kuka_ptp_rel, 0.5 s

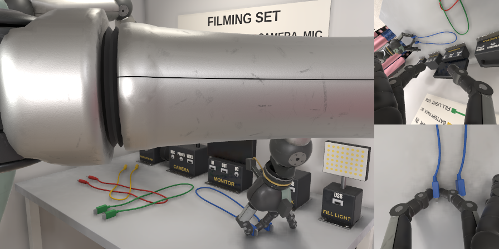R joints 91 42 -104 91 -53 8 161, 615 -143 18, 16 40 -90, 94 -35 1, 4, tips 0 -13 144, 23 94 136, 0 9 146, -23 94 136. L joints 118 33 -116 59 -70 55 -4, 675 211 275, 5 -57 -82, 66 64 -40, 38, tips 0 29 145, 23 -99 132, 0 -27 147, -23 -99 132. Torso joints 705. Base. Camera -11 -515 395, 72 66 -20, 68 -74 0

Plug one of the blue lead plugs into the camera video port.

R: PTP_REL {A1 2.42, A2 0.83, A3 -0.05, A4 2.44, A5 0.94, A6 0.26, A7 -0.23}
R: GRIP(0.0)
R: SET_thumb({thumb_x 0.0, thumb_y -10.7, thumb_z 7.6})
R: SET_index({index_x 0.0, index_y -10.2, index_z 5.9})
R: SET_middle({middle_x 0.0, middle_y 13.3, middle_z 12.7})
R: SET_ring({ring_x 0.0, ring_y -10.2, ring_z 5.9})
L: PTP_REL {A1 -0.23, A2 0.39, A3 0.37, A4 0.54, A5 0.17, A6 -0.50, A7 0.20}
L: GRIP(38.5)
SET_torso({t1 2.7})
